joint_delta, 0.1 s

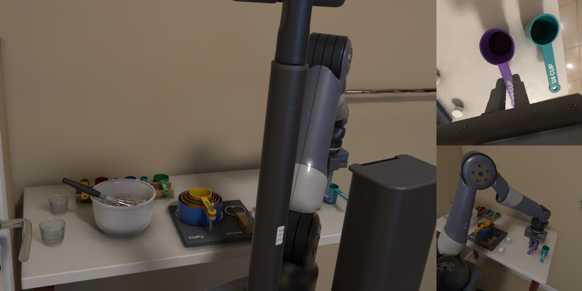R joints 53 30 90 0 61 -39, 319 -346 917, 0 0 -100, -24 -97 0, 15. Torso joints 445. Base. Camera -577 593 1491, 79 -51 -35, -52 -85 7

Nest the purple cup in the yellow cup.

R460445539500516539494
